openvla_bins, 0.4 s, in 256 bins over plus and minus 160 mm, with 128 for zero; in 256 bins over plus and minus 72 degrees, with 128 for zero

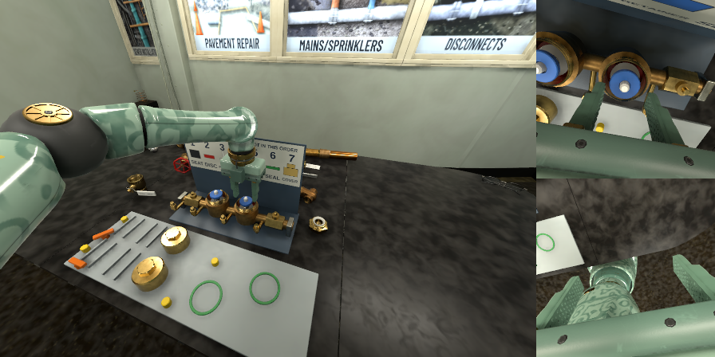R 304 20 130, 1 81 59, 94 20 -28, 110. L -67 48 561, -1 81 59, 95 19 -25, 50. Base. Head 6 36. Camera 500, 0 -81 -59

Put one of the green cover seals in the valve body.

128 128 128 128 128 128 255 145 149 71 128 128 128 115 128 128 128 128 128
